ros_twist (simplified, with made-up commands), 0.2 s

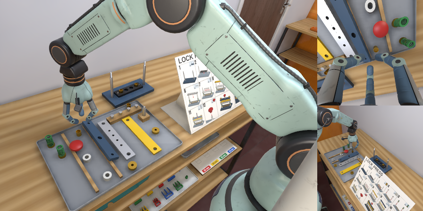R 536 268 84, 0 0 -100, 76 65 0, 28, tips 0 -22 147, 19 11 147, -19 11 146. Base. Camera -29 428 612, 57 -52 -64, -61 -79 9

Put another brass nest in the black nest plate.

twist: {linear: {x: -0.004, y: 0.075, z: -0.047}, angular: {x: -0.02, y: 0.00, z: -0.10}}
gripper: {position: 0.028}
thumb: {thumb_x: 0.000, thumb_y: 0.000, thumb_z: 0.000}
index: {index_x: 0.000, index_y: 0.000, index_z: 0.000}
middle: {middle_x: 0.000, middle_y: 0.000, middle_z: 0.000}
cmd_vel: {linear: {x: 0.000, y: 0.000}, angular: {z: 0.00}}
